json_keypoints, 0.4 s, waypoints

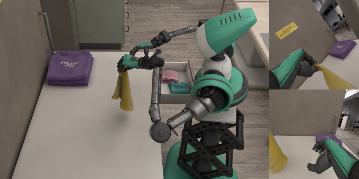R 493 -132 1043, 20 62 -76, 97 -3 24, 50, tips 15 14 124, 21 79 125, 4 79 125, -13 80 121, -28 81 109. L 502 131 1174, 49 -9 -87, -85 14 -50, 0, tips 14 -39 125, 22 -51 126, 6 -50 125, -12 -47 121, -27 -49 109. Base. Camera 134 1310 2139, 19 -72 -67, -97 -26 1
{"right": {"points": [468.6, -206.5, 1133.5, 459.1, -131.0, 1034.3, 527.0, -133.0, 1051.0], "thumb": [15.0, 14.4, 124.3], "index": [20.9, 79.2, 125.2], "middle": [4.2, 79.4, 125.2], "ring": [-12.8, 80.2, 121.5], "little": [-27.9, 81.5, 109.2]}, "left": {"points": [443.3, 141.6, 1277.7, 493.8, 132.1, 1168.8, 510.9, 129.3, 1178.8], "thumb": [14.4, -38.8, 124.7], "index": [21.7, -50.9, 125.8], "middle": [5.7, -49.6, 125.4], "ring": [-12.4, -47.2, 121.5], "little": [-27.1, -48.8, 109.4]}, "base": [0.0, 0.0, 0.000]}

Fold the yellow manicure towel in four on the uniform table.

{"right": {"points": [468.6, -206.6, 1133.5, 459.1, -131.1, 1034.4, 526.9, -133.0, 1051.0], "thumb": [15.2, 13.6, 124.4], "index": [20.5, 79.5, 125.7], "middle": [4.3, 79.3, 125.1], "little": [-28.3, 81.0, 109.5]}, "left": {"points": [443.3, 141.6, 1277.8, 493.8, 132.1, 1168.9, 510.9, 129.3, 1178.9], "thumb": [20.5, -81.8, 99.9], "index": [18.0, -24.7, 112.8], "middle": [4.9, -37.5, 118.6], "ring": [-12.4, -47.6, 121.5], "little": [-27.1, -49.6, 109.4]}, "base": [0.1, 0.0, 0.000]}
